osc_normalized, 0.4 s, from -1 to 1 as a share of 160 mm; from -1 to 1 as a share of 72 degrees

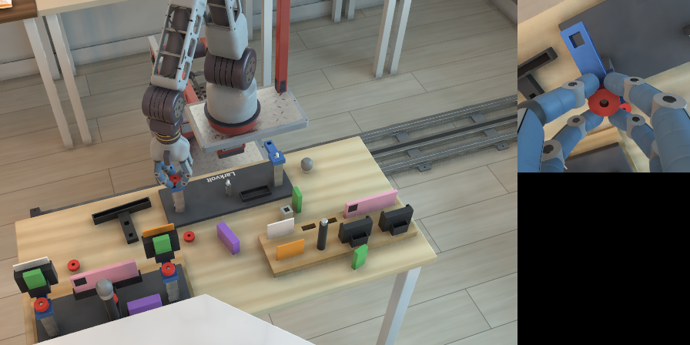R 627 -257 139, 0 0 -100, 39 92 0, 3, tips 18 -11 146, 18 8 148, -18 12 147, -18 -8 147. Base. Camera 1684 -419 1311, -63 23 -74, 35 94 0

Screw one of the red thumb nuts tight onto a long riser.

[-0.002, 0.007, -0.002, 0.003, 0.005, -0.707, 1.00, 0.000, 0.041, -0.014, 0.000, -0.068, -0.033, 0.000, -0.059, -0.026, 0.000, 0.062, -0.031, 0.000, 0.000, 0.000]
